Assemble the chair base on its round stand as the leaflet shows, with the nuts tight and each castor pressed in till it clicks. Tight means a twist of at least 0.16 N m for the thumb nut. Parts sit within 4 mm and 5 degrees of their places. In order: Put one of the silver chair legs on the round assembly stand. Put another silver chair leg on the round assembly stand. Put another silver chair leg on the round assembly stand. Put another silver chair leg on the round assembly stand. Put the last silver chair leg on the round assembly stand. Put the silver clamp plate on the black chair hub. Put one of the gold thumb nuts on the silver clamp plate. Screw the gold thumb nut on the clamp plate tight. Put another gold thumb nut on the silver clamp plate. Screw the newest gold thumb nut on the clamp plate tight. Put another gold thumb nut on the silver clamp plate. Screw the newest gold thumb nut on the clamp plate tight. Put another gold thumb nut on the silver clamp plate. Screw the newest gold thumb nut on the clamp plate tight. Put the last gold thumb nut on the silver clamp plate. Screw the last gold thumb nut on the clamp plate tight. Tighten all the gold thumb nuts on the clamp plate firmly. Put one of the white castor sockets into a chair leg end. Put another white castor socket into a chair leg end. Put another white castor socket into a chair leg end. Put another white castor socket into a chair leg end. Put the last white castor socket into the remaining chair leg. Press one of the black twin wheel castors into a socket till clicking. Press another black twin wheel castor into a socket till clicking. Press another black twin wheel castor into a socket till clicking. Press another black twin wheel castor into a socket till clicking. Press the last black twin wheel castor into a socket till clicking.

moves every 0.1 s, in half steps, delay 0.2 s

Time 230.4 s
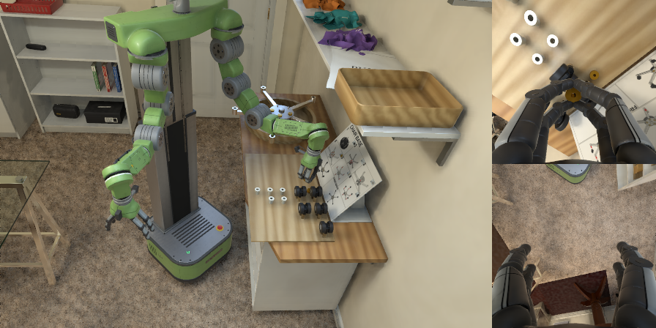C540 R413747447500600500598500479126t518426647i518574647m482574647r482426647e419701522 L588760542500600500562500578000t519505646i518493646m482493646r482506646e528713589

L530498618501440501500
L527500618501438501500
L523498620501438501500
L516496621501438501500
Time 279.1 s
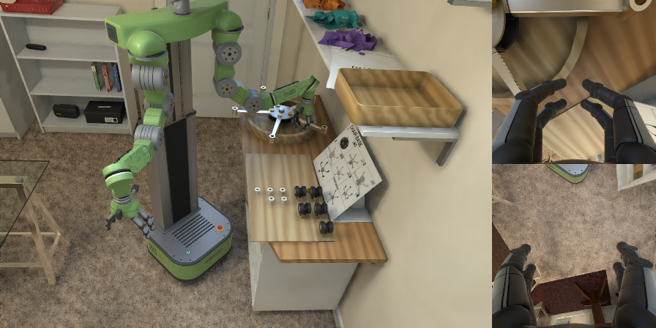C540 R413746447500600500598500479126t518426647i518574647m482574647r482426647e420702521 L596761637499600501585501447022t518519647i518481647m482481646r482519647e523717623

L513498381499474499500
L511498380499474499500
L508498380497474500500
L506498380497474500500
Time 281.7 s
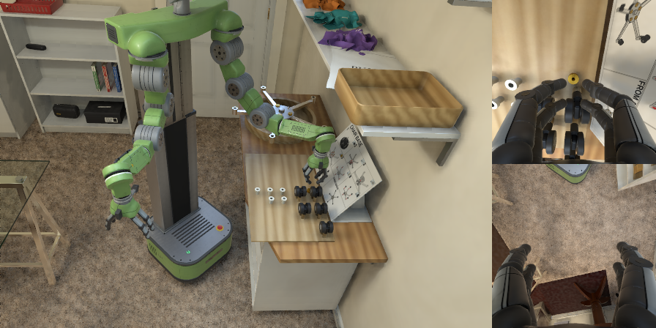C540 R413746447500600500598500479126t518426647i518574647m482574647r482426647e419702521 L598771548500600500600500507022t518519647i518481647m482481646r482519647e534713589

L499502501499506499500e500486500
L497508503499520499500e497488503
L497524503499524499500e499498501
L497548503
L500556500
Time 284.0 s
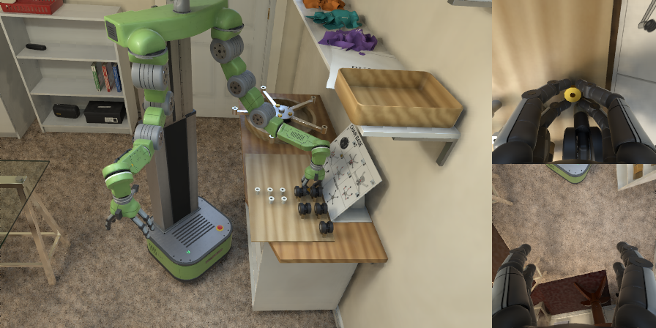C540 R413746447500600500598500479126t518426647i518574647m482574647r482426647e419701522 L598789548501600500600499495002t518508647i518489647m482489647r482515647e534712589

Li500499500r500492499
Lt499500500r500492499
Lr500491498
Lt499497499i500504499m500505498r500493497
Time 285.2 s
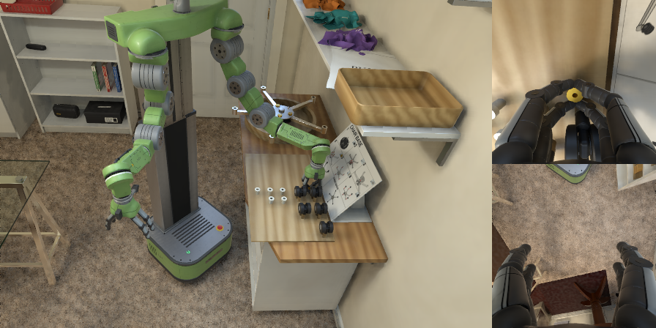C540 R413746447500600500598500479126t518426647i518574647m482574647r482426647e419701522 L598784548500600499600500497000t519506646i518494646m482497646r482509647e533714591

L516478627499418501500
L516482630500414503500
L511484629501412501500
L510484627501410501500
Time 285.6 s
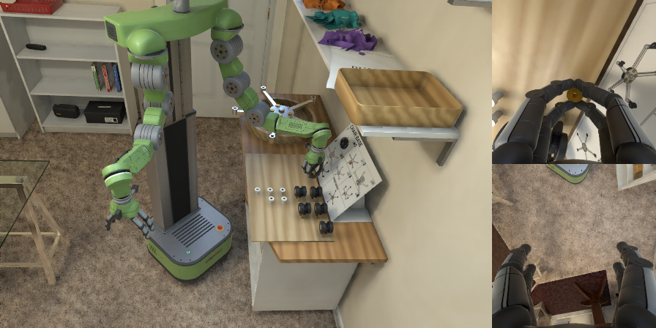C540 R413746447500600500598500479126t518426647i518574647m482574647r482426647e419701522 L601778576500600499582501557000t519506646i518494646m482497646r482509647e529719603

L504482627501408501500
L500480629501406501500
L499482630501404501500
L496482630501404501500
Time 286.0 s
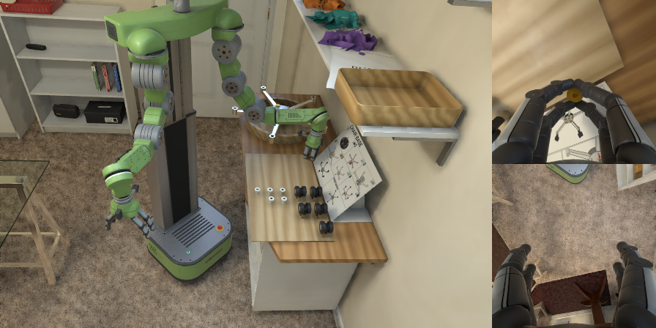C540 R413746447500600500598500479126t518426647i518574647m482574647r482426647e419701521 L602775599500600499536501593000t519506646i518494646m482497646r482509647e526721613

L492482629501404501500
L489482629501402501500
L487482627501404501500
L483480626501404501500
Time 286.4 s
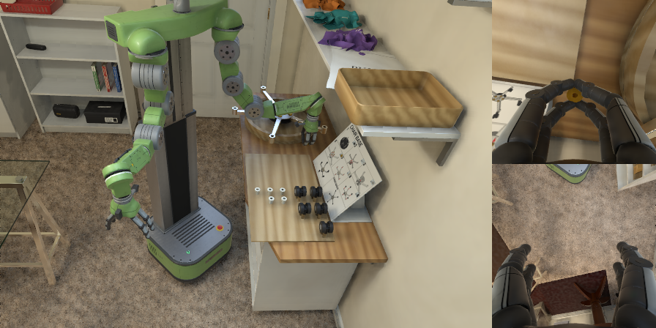C540 R413746447500600500598500479126t518426647i518574647m482574647r482426647e419701521 L601771627500600498465502594000t519506646i518494646m482497646r482509647e525721622

L480480626501406501500
L477482626501408501500
L475482623501408501500
L470482622501408501500
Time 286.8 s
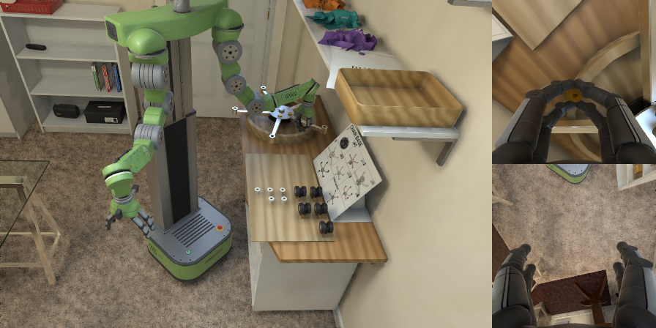C540 R413746447500600500598500479126t518426647i518574647m482574647r482426647e419701521 L597768655500600498412501547000t519506646i518494646m482497646r482509647e526720632

L467484622501410501500
L463484621501414501500
L459484619501416501500
L457484615503420500500
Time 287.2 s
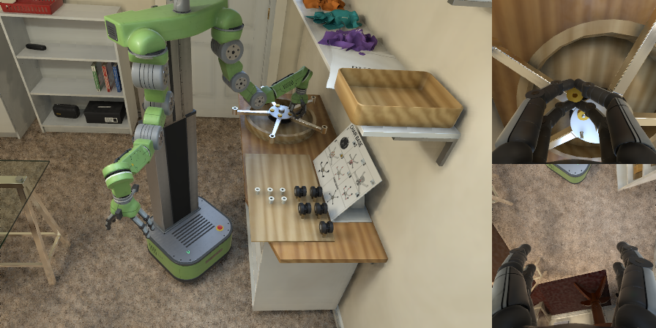C540 R413746447500600500598500479126t518426647i518574647m482574647r482426647e419701521 L590764685500600498404500472000t519506646i518494646m482497646r482509647e527717644

L457488609503424500500
L466498590501438501500
L477514558501458501500
L486518531503476500500
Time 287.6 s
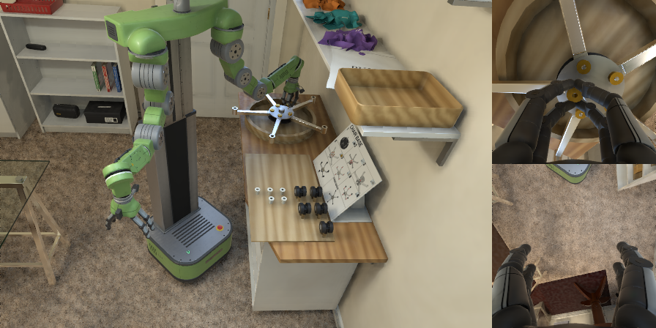C540 R413746447500600500598500479126t518426647i518574647m482574647r482426647e419701521 L581762708500600499433499425000t519506646i518494646m482497646r482509647e527712655

L494510511
L499500501501498499500t500497499i500504499m500505498r500493498
Li500503499r500494498
L497498500
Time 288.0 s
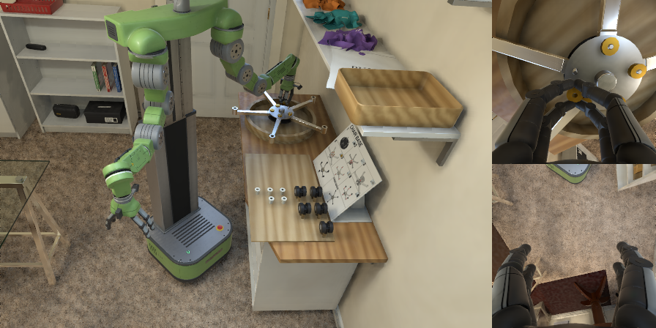C540 R413746447500600500598500479126t518426647i518574647m482574647r482426647e419701521 L580765712500600499442499418000t519506646i518494646m482497646r482509647e527711657

hold
hold
hold
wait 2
L496498496
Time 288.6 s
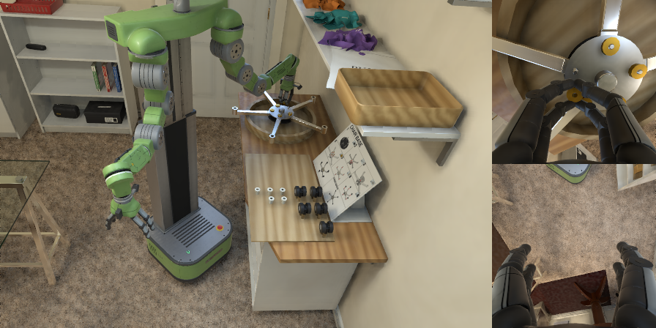C540 R413746447500600500598500479126t518426647i518574647m482574647r482426647e419701521 L580765712500600499442500418000t519506646i518493646m482496647r482509647e527711657

hold
hold
L500496500
hold
L499498499500498500500
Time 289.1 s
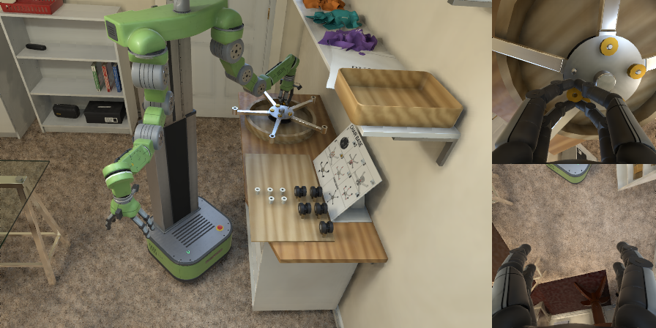C540 R413746447500600500598500479126t518426647i518574647m482574647r482426647e419701521 L580765712500600500442500418000t519506646i518493646m482496647r482509647e527712657

L506500494500486500500
L514502489500474500500
L520502486500466500500
L520504486501462499500
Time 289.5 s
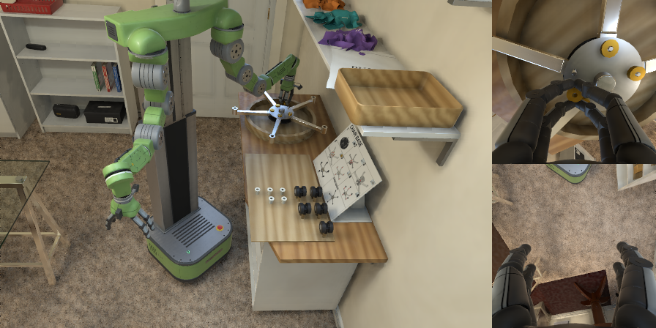C540 R413746447500600500598500479126t518426647i518574647m482574647r482426647e419701521 L581765711500600499448500414000t519506646i518493646m482496647r482509647e528711657

L517508488501468499500i500504498r500493497
L513512493500478500500t500496498i500505498m500507497
L507514496500488500500i500504498m500506497
L500514497t500497499m500506498
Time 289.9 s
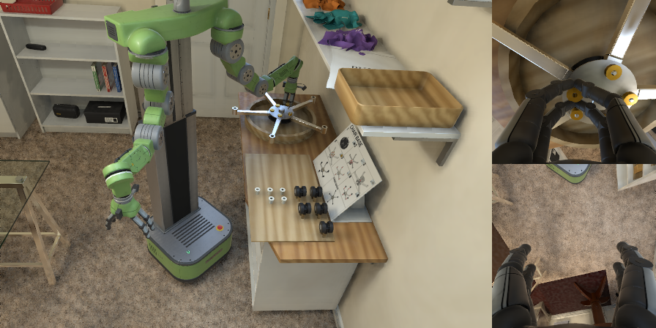C540 R413746447500600500598500479126t518426647i518574647m482574647r482426647e419701521 L586767708500600500472500404000t519506646i518493646m482496647r482509647e530711656

L497510500
hold
hold
hold
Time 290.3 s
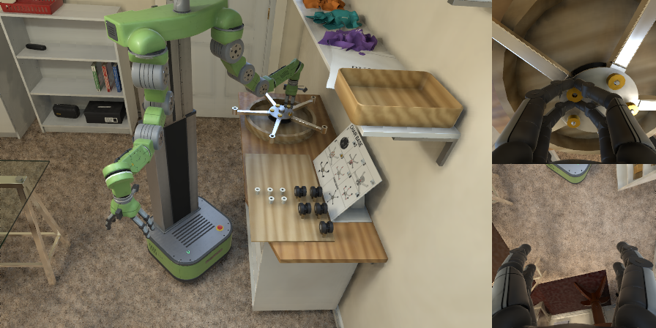C540 R413746447500600500598500479126t518426647i518574647m482574647r482426647e419701521 L586770708500600500474500403000t519506646i518493646m482496647r482509647e530711656

L499504499500502500500t499494498i500507497m500509496r500490496
L499508499500504500500t499494497i500508496m500510495r500489495
hold
L497502500500510500500t500493497i500509496m500511495r500488495
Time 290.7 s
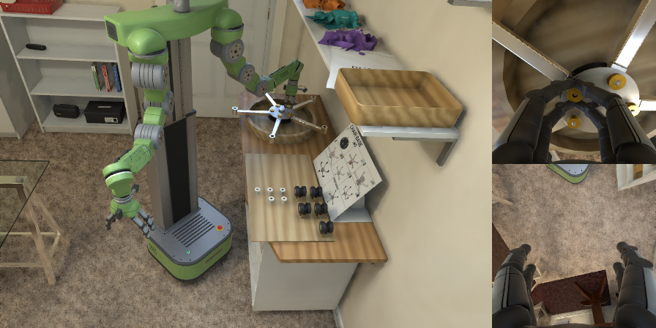C540 R413746447500600500598500479126t518426647i518574647m482574647r482426647e419701521 L586770708500600500473500404000t519506646i518493646m482497647r482509647e530711656

L499502501500546500500t500494498i500508497m500510496r500489496
L499502501500586500500
L497500500500606500500t500493497i500510496m500511495r500487495
L497500500500610500500t500493496i500511495m500512494r500486493
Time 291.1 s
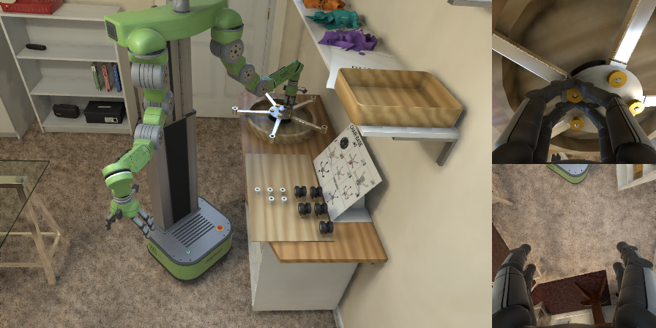C540 R413746447500600500598500479126t518426647i518574647m482574647r482426647e419701521 L586771708500600500451500413000t519505646i518493646m482497646r482509647e530711656

L497500500500610500500t500492496i500513494m500513493r500485493
L499500501500608500500
L497500503500608500500r500485493
L496500501500608500500t499492496
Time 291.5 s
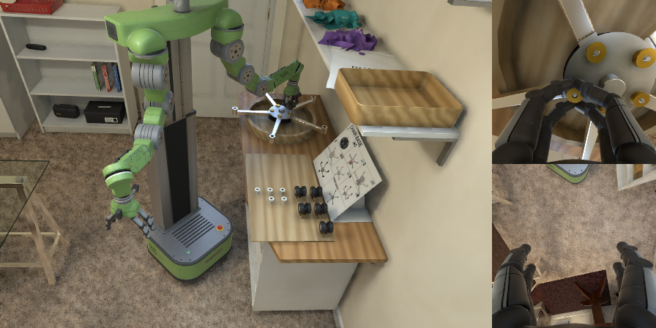C540 R413746447500600500598500479126t518426647i518574647m482574647r482426647e419701521 L586771708500600500403500477000t519504646i518493646m482497647r482508647e530711656

L497500503500610500500
L497500503500610500500
L497498503501608499500
L497498503501608499500
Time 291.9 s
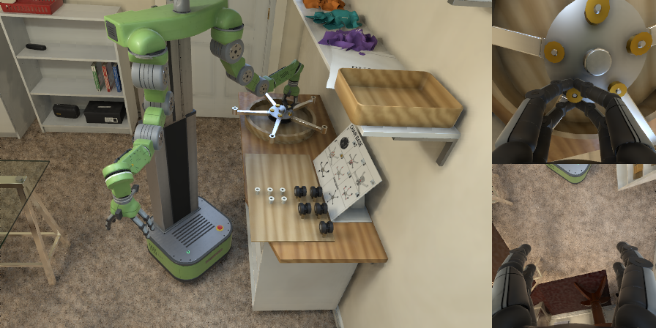C540 R413746447500600500598500479126t518426647i518574647m482574647r482426647e419701521 L586771708500600500423500564000t519504646i518493646m482497647r482508647e530710656

L499498504500608500500
L499498504500610500500
L499498504501610499500
L499498504501608499500m500514493e499502499
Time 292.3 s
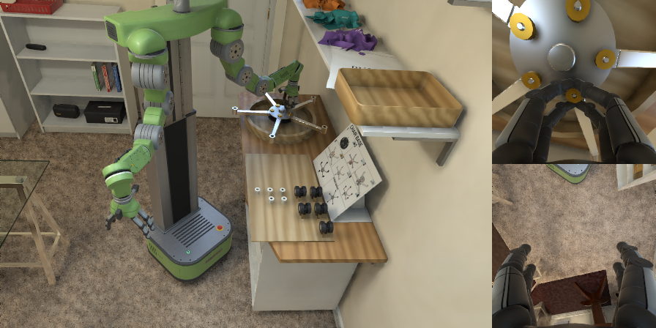C540 R413746447500600500598500479126t518426647i518574647m482574647r482426647e419701521 L586771708500600500484500599000t519504646i518493646m482497647r482508647e530710656

L499498504500608500500
L499498504500608500500
L500498503501610499500
L500498503501610499500
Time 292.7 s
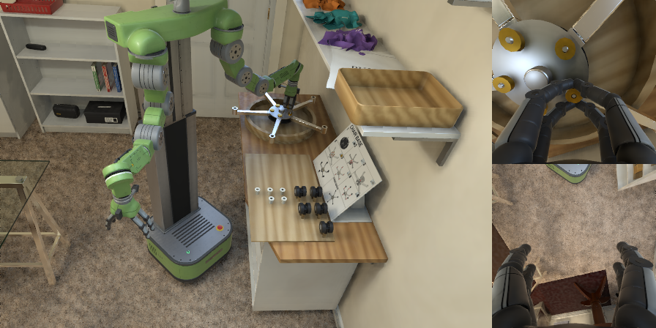C540 R413746447500600500598500479126t518426647i518574647m482574647r482426647e419701521 L586771708500600499562501579000t519504646i518493646m482497647r482508647e530709656

L499498501501608499500
L500498503501608499500
L499498504500610500500
L499498504500610500500
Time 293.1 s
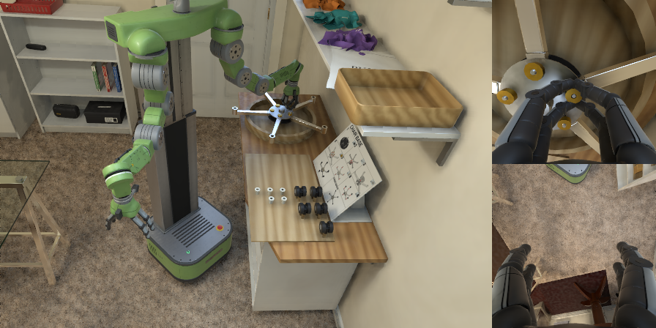C540 R413746447500600500598500479126t518426647i518574647m482574647r482426647e419701521 L586771708500600500600500508000t519504646i518493646m482497647r482508647e529709655

L500498503501608499500
L500498503501608499500
L500498503500608500500
L500498503500602500500
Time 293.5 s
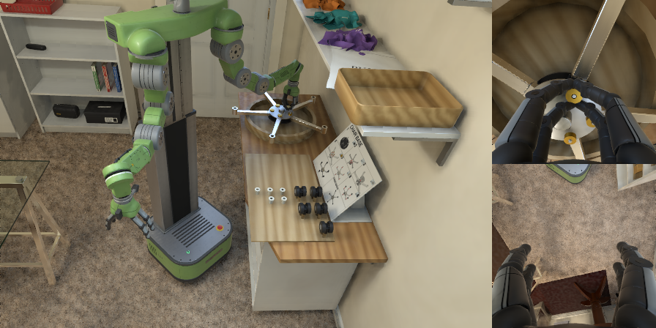C540 R413746447500600500598500479126t518426647i518574647m482574647r482426647e419701521 L586771708500600500574500432000t519504646i518493646m482497647r482508647e530707655

L500498503501564499500
L500496503501522499500
hold
hold
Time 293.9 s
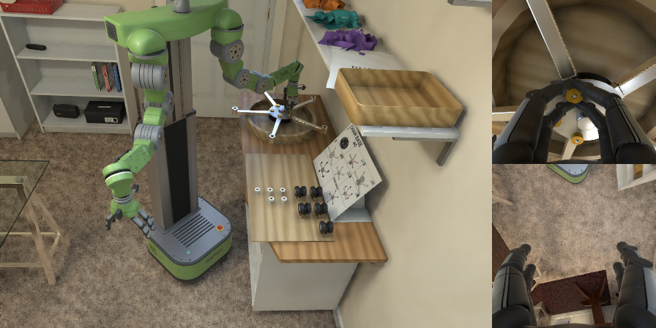C540 R413746447500600500598500479126t518426647i518574647m482574647r482426647e419701521 L586771708500600500524500403000t519505646i518493646m482497647r482508647e529707655

L499496501500506500500m500513493
L499496501500512500500t500496497i500508496m500508495r500489495
L499494501500502500500t500502500i500501499m500498499r500497498
L499492501499482499500t500506501i500495501m500492500r500503500
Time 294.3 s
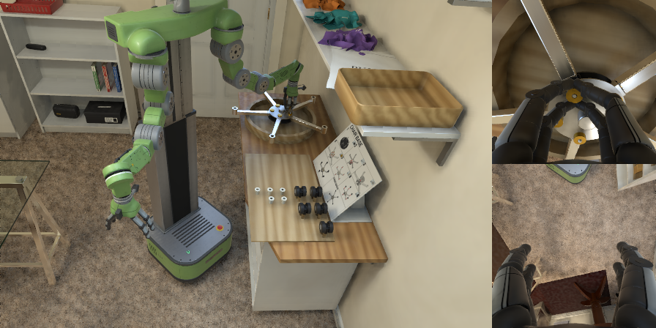C540 R413746447500600500598500479126t518426647i518574647m482574647r482426647e419701521 L586771708500600500520500402000t519505646i518493646m482497646r482508647e530706655

L499492501499442499500t500506501m500492501
L500494500500406500500i500495501m500493501r500503500
L500498500500388500500r500503500
L500498500500386500500m500498500
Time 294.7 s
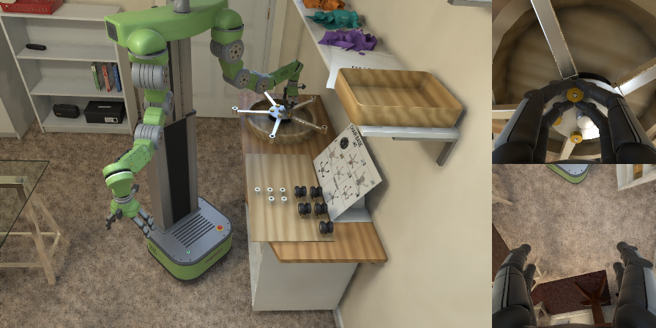C540 R413746447500600500598500479126t518426647i518574647m482574647r482426647e419701521 L586770708500600500547500412005t519511647i518490647m482490647r482511647e530707656

L497500500500386500500
L497500500500386500500r500499500
L497498500500386500500r500499500
L499498499500386500500
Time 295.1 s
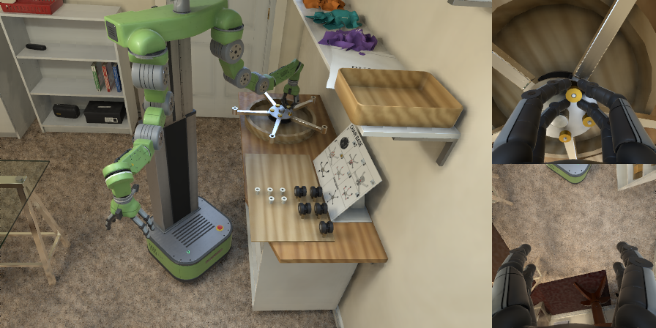C540 R413746447500600500598500479126t518426647i518574647m482574647r482426647e419701521 L586770708500600500599500489008t519512647i518488647m482487647r482513647e529708656

L499498499500386500500
L499498499500386500500
L497498500500386500500
L497500500500386500500
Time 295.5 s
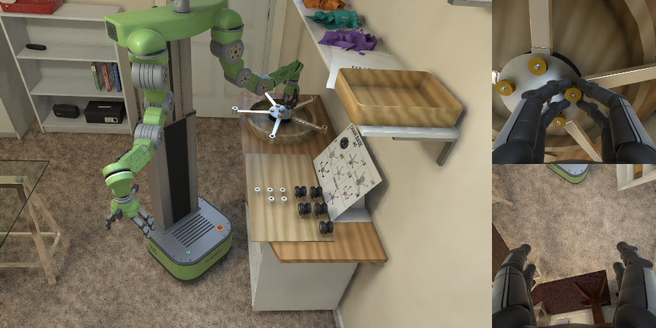C540 R413746447500600500598500479126t518426647i518574647m482574647r482426647e419701521 L586770708500600500580500560008t519512647i518488647m482487647r482512647e529709655

L499500501500386500500
L500498500500386500500
L497498500500386500500
L497498500499386499500
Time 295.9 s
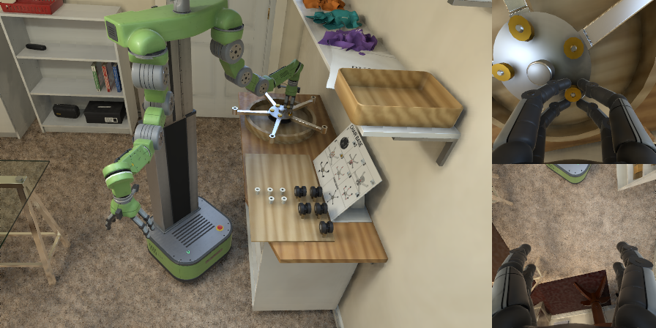C540 R413746447500600500598500479126t518426647i518574647m482574647r482426647e420701521 L586770708500600500496500600008t519512647i518488647m482487647r482512647e530710655

L497498500499386499500
L499498499500386500500
L500498500500386500500
L497500500500386500500
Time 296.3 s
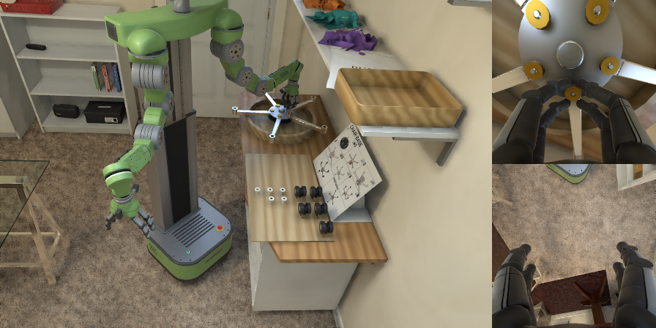C540 R413746447500600500598500479126t518426647i518574647m482574647r482426647e420701521 L586770708500600500428500570008t519512647i518488647m482487647r482512647e530711655

L497498500500386500500
L497498500499386499500
L500498500499386499500
L499498501500386500500
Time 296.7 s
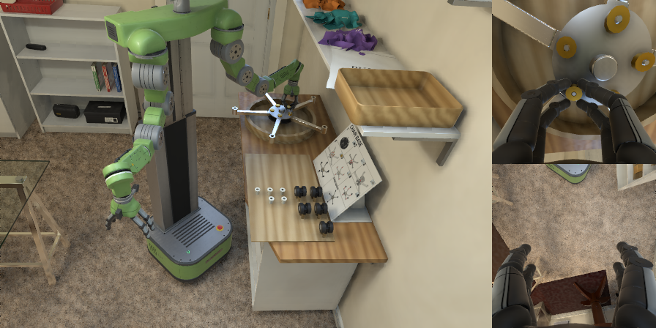C540 R413746447500600500598500479126t518426647i518574647m482574647r482426647e420701521 L586770708500600500400500491009t519512647i518488647m482487647r482512647e530711655

L497498500500386500500
L499498499500392500500
L499498499500432500500
hold
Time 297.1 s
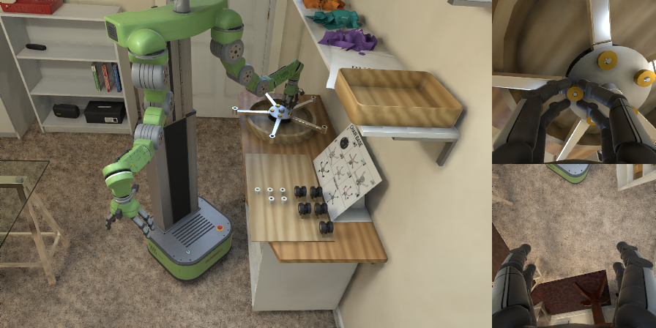C540 R413746447500600500598500479126t518426647i518574647m482574647r482426647e420701521 L586770708500600500442500419009t519512647i518488647m482487647r482512647e530711656

hold
hold
L497504500500492500500t500494500i500506500m500506500r500495500
L496506501500484500500
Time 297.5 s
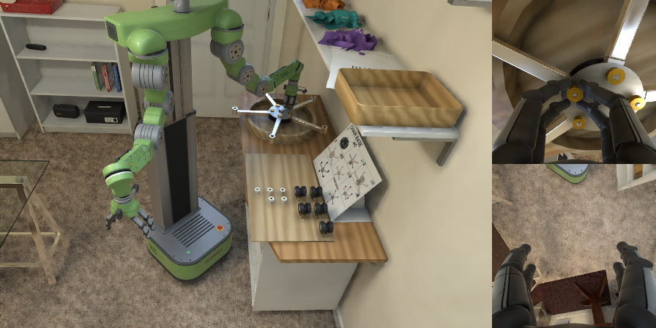C540 R413746447500600500598500479126t518426647i518574647m482574647r482426647e419701521 L586770708500600500459500409009t519512647i518488647m482487647r482512647e530711656

L497504500500486500500t500494500i500506500m500506500r500494500
L497500500501488499500t500498499i500502499m500502499r500498499
L497498500501490499500t500494497i500507497m500507497r500493497
Li500508497m500507497r500493497
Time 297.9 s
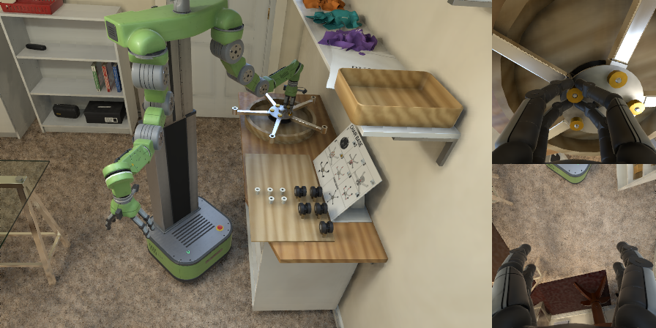C540 R413746447500600500598500479126t518426647i518574647m482574647r482426647e419701521 L586771708500600500467500405000t519507647i518493647m482493647r482507647e530711655

L499498501500510500500t500493498i500509497m500508497r500492497
L499498501500530500500t500493497i500509496m500509496r500491496
L499498501500566500500t499492497i500510496m500509496r500490496
L497498500500598500500
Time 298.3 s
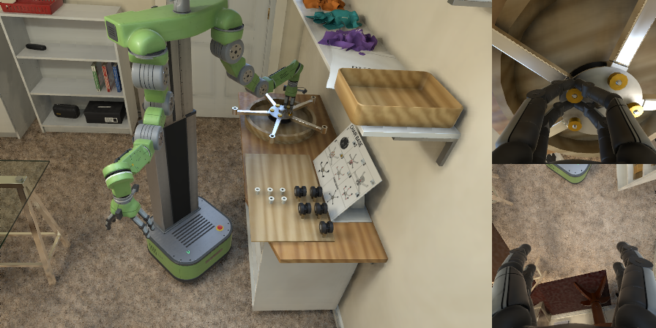C540 R413746447500600500598500479126t518426647i518574647m482574647r482426647e420701521 L586771708500600500465500406000t519506647i518494647m482494646r482507646e530711655

L496498501500612500500i500508496m500509496
L496500501500614500500t500494497i500509495m500511495r500488494
L496498501500614500500t500494497i500511495m500512495r500486494
L496498501500616500500t500493496i500512494m500513494
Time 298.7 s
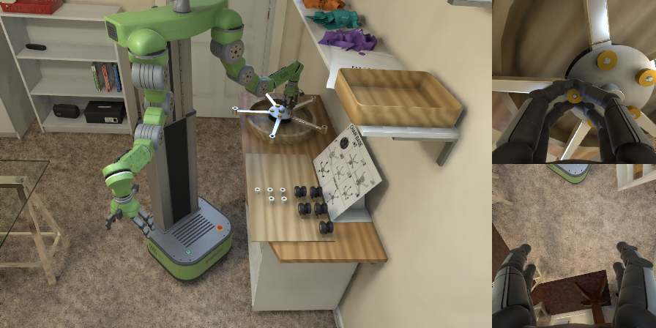C540 R413746447500600500598500479126t518426647i518574647m482574647r482426647e419701521 L586771708500600500412500453000t519503646i518496646m482495646r482507647e530711655

L497498503500616500500t499493497
L497498503500614500500
L497498503500614500500
L497498503500616500500
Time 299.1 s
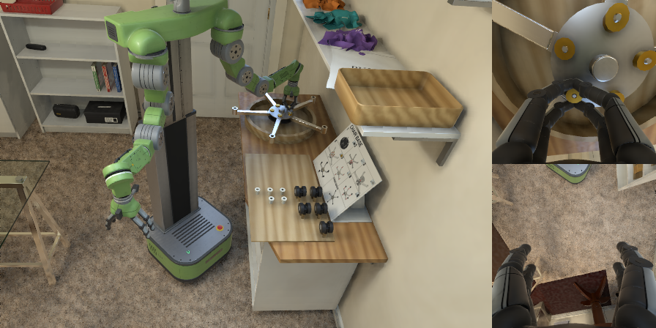C540 R413746447500600500598500479126t518426647i518574647m482574647r482426647e420701521 L586771708500600500407500537000t519502645i518495646m482495646r482506647e530710655

L497498503501616499500
L497498503501614499500
L497498503500614500500
L497498503500616500500r500486493
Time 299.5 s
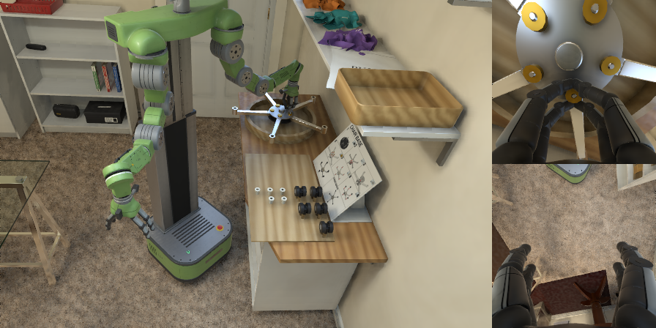C540 R413746447500600500598500479126t518426647i518574647m482574647r482426647e420701521 L586771708500600500468500595000t519502645i518494647m482495646r482506647e529710655

L499498501501616499500
L499498501501614499500i500515493e499502499
L497498503500614500500
L497498503500616500500
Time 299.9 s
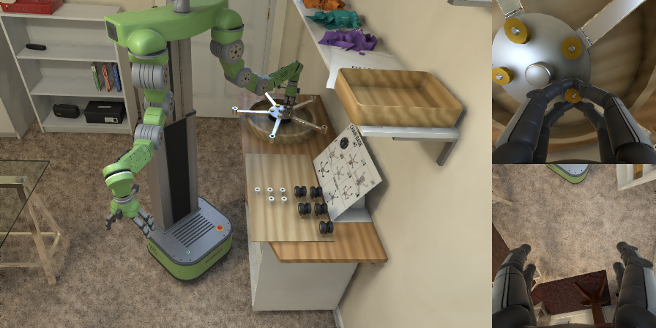C540 R413746447500600500598500479126t518426647i518574647m482574647r482426647e420701521 L586771708500600500552500586000t519502646i518494647m482495646r482506646e529709655

L497498503501616499500
L496498501501614499500
L497498503500614500500t500492496
L497498503500616500500
